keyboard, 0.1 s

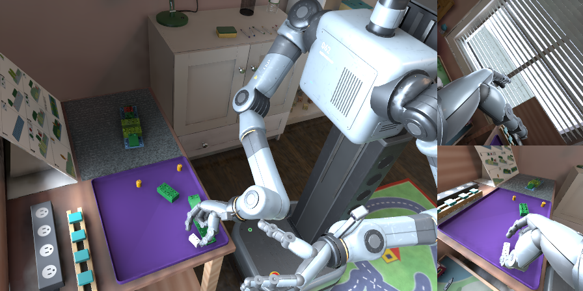R 28 811 485, -36 86 -36, -55 12 83, 26, tips 17 17 123, 26 75 124, 6 44 75, -13 40 66. L 129 553 296, -96 -2 27, 27 -8 96, 96, tips 17 13 122, 29 -106 123, 6 -107 125, -18 -107 121. Base. Camera 849, 7 70 71, 99 -10 0

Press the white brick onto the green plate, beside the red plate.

R> f5
